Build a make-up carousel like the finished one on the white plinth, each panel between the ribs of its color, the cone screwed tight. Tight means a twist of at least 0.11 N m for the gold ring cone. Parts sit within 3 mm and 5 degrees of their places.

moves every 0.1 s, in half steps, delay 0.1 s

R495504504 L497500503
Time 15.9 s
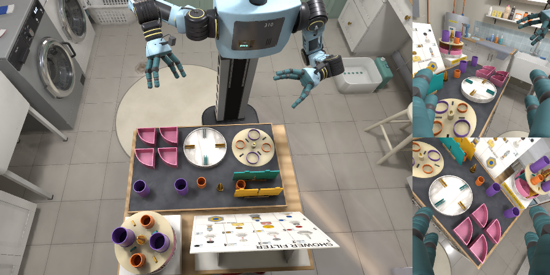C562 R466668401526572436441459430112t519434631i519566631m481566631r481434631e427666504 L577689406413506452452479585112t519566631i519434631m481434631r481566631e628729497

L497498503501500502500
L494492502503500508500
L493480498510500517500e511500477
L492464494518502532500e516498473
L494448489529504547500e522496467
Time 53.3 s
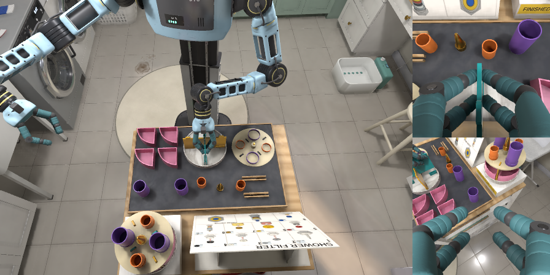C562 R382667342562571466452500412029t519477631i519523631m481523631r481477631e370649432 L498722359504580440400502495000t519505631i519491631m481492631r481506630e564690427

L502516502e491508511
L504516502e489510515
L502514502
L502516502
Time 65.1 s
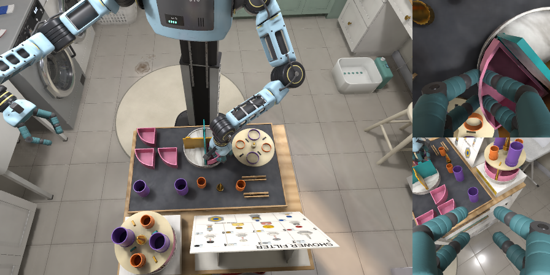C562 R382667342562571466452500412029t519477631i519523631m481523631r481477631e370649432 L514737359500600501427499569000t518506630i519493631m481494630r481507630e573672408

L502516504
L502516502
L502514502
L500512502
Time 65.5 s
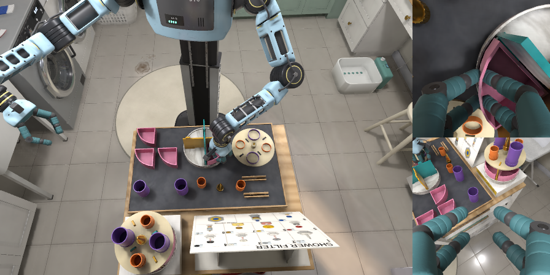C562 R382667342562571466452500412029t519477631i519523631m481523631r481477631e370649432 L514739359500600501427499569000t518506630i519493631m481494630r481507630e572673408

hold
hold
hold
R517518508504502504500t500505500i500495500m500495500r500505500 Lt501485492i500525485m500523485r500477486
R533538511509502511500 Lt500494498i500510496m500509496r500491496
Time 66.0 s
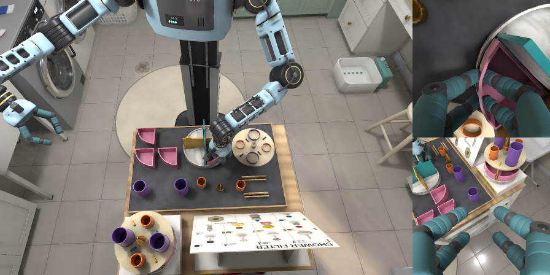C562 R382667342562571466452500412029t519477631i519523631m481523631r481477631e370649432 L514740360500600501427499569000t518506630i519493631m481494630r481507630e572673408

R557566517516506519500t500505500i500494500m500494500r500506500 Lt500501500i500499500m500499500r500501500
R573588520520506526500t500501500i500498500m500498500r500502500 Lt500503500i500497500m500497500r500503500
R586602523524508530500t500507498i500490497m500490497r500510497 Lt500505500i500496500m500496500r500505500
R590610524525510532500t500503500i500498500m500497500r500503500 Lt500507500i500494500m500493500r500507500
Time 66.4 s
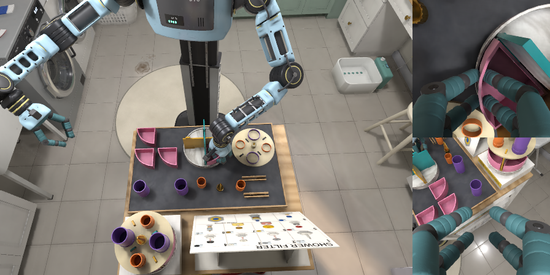C562 R390676344554579470449502414019t519482631i519517631m481517631r481483631e370652435 L514740360500600501427500569001t518508631i519491631m481492631r481509631e572673408

R594614524525510534500t500506498i500491497m500491497r500509497 Lr500505500
R594614526525510534500t500499501i500501501m500501501r500498501 L502498500t500503500m500496500r500502500
R594614526523510534500t500499501i500502501m500503501 L504476500
R594614526523512536500 L504450498498500502500
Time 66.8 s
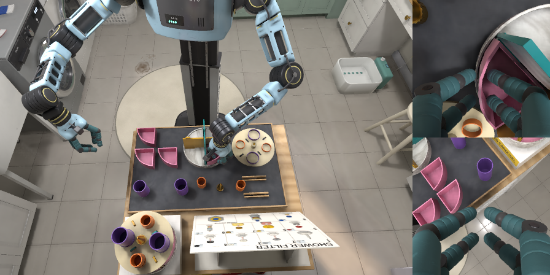C562 R405696348536591481444505418007t519487630i519511630m481511630r481489630e373658434 L514740359500600501427499569013t518515631i519486631m481486631r481515631e572673408

R592614524521512536500 L509416489495500508500
R590612524521512534500 L518396477489502513500
R582610523519510532500e568526454 L534392455480504522500
R573606520516508527500 L550402432469506533500
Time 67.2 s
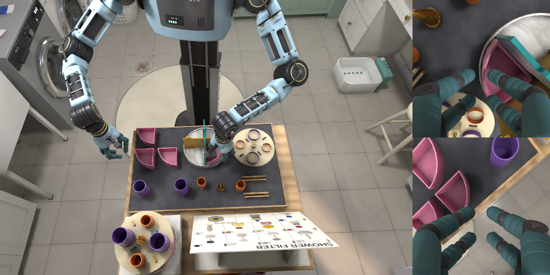C562 R420715352515599492437503422012t519485631i519514631m481515631r481486631e382664428 L515728357497600498427499569014t518515631i519485631m481485631r481515631e576670408

R553592515510506521500 L564426407458506545500
R533574511505504512500 L574448390449506554500
R515546507501502506500 L580472382445506556500
L578488386443506553500
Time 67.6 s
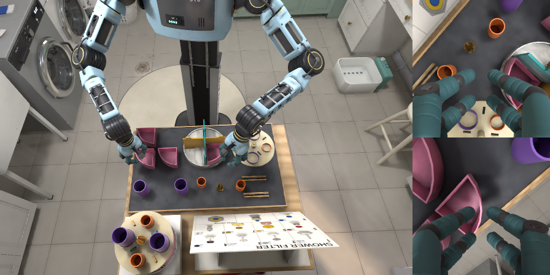C562 R430732355501600500434501425013t519485631i519514631m481515631r481485631e393669422 L524714343473594478430497572014t518515631i519485631m481485631r481515631e588664414

L564510407452504542500
R498502502500500500500 L548526434465500529500
R498502502 L527526464479498516500
L511518485489498507500
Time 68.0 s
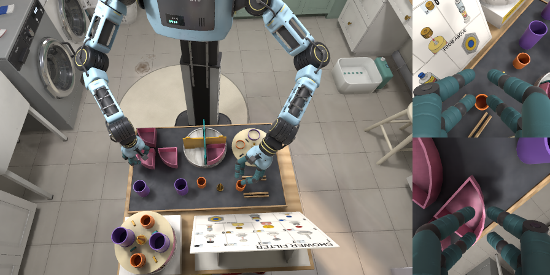C562 R430734355500600500434500425013t519485631i519514631m481515631r481485631e394669422 L534713326449575456433498575014t518515631i519485631m481485631r481515631e592664420

hold
hold
hold
hold
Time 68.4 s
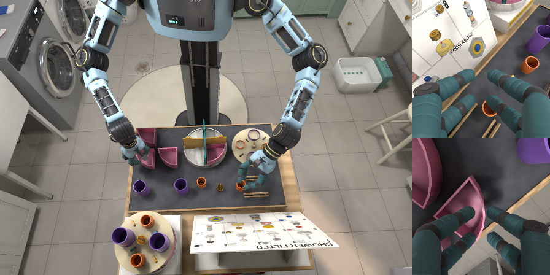C562 R430734355500600500434500425013t519485631i519514631m481515631r481485631e394669422 L536715324447571453433500574014t518515631i519485631m481485631r481515631e592666421

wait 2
R498502500
L498500504
hold
R498500502
hold
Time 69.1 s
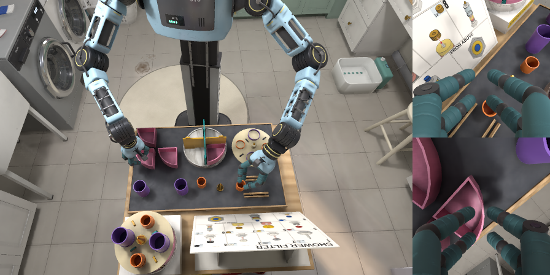C562 R430734355500600500434500425013t519485631i519514631m481515631r481485631e394669422 L536715324448571453433500574014t518515631i519485631m481485631r481515631e592666421

hold
R498514502500506500500
R496528502500510500500
R498540502500510500500
R498544502
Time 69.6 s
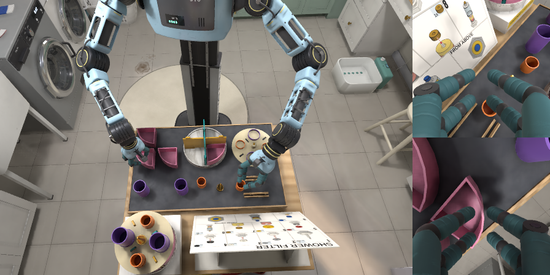C562 R430737355500600500431500428013t519485631i519514631m481515631r481485631e395670422 L536715324448571453433500574014t518515631i519485631m481485631r481515631e592666421

R500542502
R498536504
hold
R498512504
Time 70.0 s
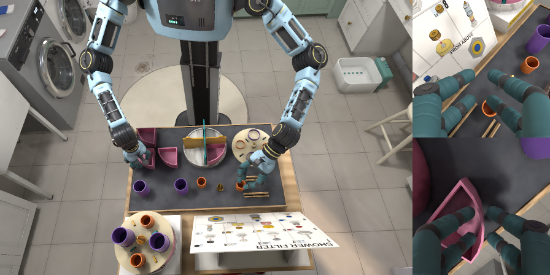C562 R430744355500600500430500429013t519485631i519514631m481515631r481485631e397672422 L536715324448571453433500574014t518515631i519485631m481485631r481515631e592666421

R500504502
hold
hold
Rt500506500i500495500m500495500r500505500
R500500500500498500500
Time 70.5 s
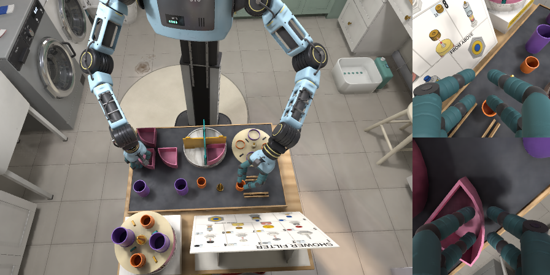C562 R430744355500600500430500429012t519486631i519514631m481515631r481486631e398672422 L536715324448571453433500574014t518515631i519485631m481485631r481515631e592666421

R498500502500496500500t500506500i500495500m500495500r500505500
R498502502t500506500i500495500m500495500r500505500
R498502502500496500500i500495500m500495500r500505500
R500502502500496500500t500501499i500499500m500495500r500505500
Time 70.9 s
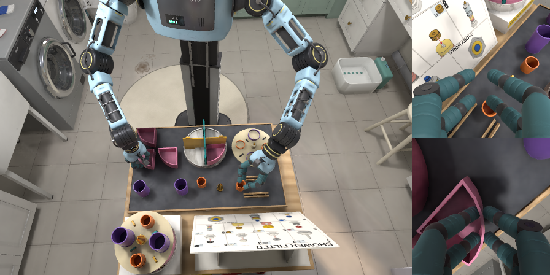C562 R430744355500600500431500427000t519493632i519509632m481509631r481491631e398672422 L536715324448571453433500574014t518515631i519485631m481485631r481515631e592666421

R500502502500496500500t500506497i500492496m500493497r500506497
R500502502500496500500t500514493i500480489m500482490r500518490
R500502502498496500500t500520489i500471482m500472482r500527482
R500498502498496500500t500521488i500470480m500471481r500529481
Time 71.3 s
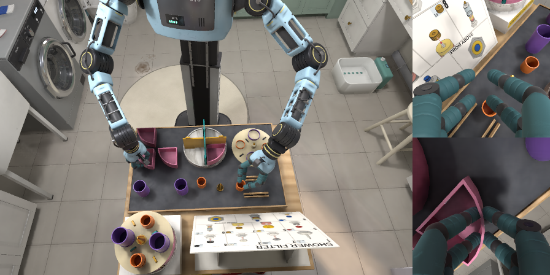C562 R430744355500600500433500426000t519494631i519508631m481507631r481493631e398672422 L536715324448571453433500574014t518515631i519485631m481485631r481515631e592666421

R500478504500494500500t500520488m500472481r500528481
R503452506500492500500
R517424511500480500500
R535406519500466500500
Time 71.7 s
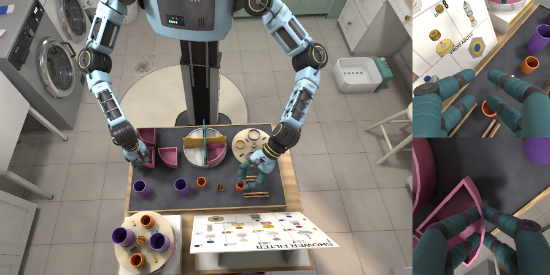C562 R430739355500600500436500423000t518495631i519507631m481507631r481494630e396671422 L536715324448571453433500574014t518515631i519485631m481485631r481515631e592666421

R558406529500442500500e485468485
R575416539502424500500
R588436546502412500500
R594452548502406500500
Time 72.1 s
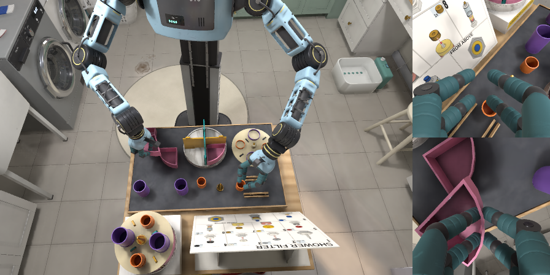C562 R440724360500600499465499406000t518495631i519507631m481507631r481494630e393667421 L536715324448571453433500574014t518515631i519485631m481485631r481515631e592666421

R596462548502404500500
R596464548502404500500
R594466550502404498500
R594466550502404498500
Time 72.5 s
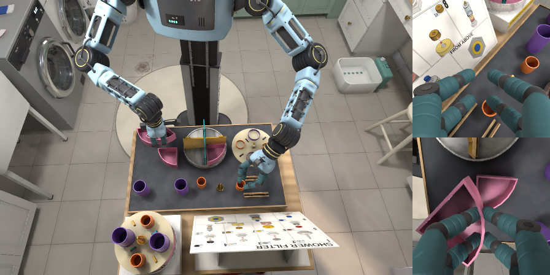C562 R457717368499600499521500402000t518495631i519507631m481507631r481494630e397665417 L536715324448571453433500574014t518515631i519485631m481485631r481515631e592666421

R594466550500404498500
R594466548500404500500e551474464
R594466550500404500500
R594466548502404500500
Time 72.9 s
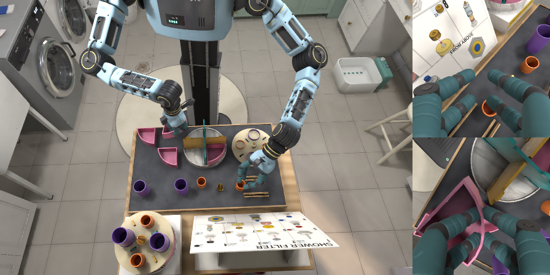C562 R473711376500600499570500429000t518495631i519507631m481507631r481494630e404663412 L536715324448571453433500574014t518515631i519485631m481485631r481515631e592666421

R594466550502406500500
R594466548500406500500
R594466550500404498500
R594466550500404498500
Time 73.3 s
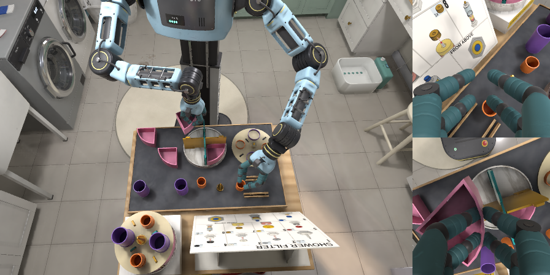C562 R490705384499600500597501478000t518495631i519507631m481507631r481494630e416659407 L536715324448571453433500574014t518515631i519485631m481485631r481515631e592666421

R594466550502404498500
R592470548500406500500t500519489
R590484546500406500500
R583506539500408500500
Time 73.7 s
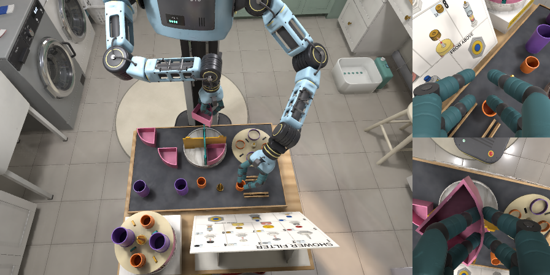C562 R506699392500600500594500534000t518495631i519507631m481507631r481494630e429654405 L536715324448571453433500574014t518515631i519485631m481485631r481515631e592666421

R564544528500420498500
R539580511500438498500
R512604497500462498500
R493612487
